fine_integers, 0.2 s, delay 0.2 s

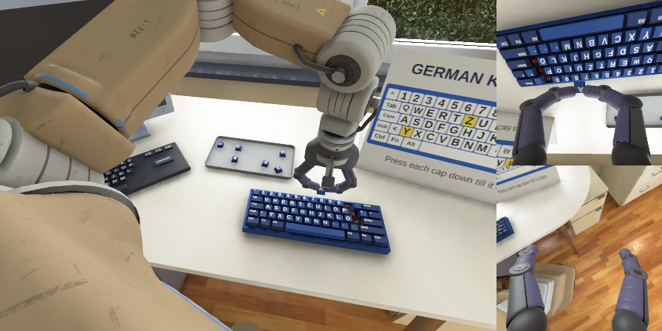R 317 -384 280, 60 13 -79, 7 -99 -11, 126, tips 0 -74 146, 0 74 147. L 420 182 66, 9 -2 -100, -51 86 -6, 9, tips 0 13 130, 0 -12 130. Base. Head 46 46. Camera 82 57 480, 48 50 -72, 72 -69 0
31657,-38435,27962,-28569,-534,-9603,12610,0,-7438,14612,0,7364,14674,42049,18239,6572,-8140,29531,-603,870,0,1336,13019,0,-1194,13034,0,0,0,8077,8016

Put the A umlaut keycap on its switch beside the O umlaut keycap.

31664,-38474,27933,-28551,-547,-9614,12610,0,-7437,14613,0,7361,14675,43540,10129,5229,-9561,29904,9,0,0,1090,12894,0,-810,12798,12,-10,-2,8075,8016
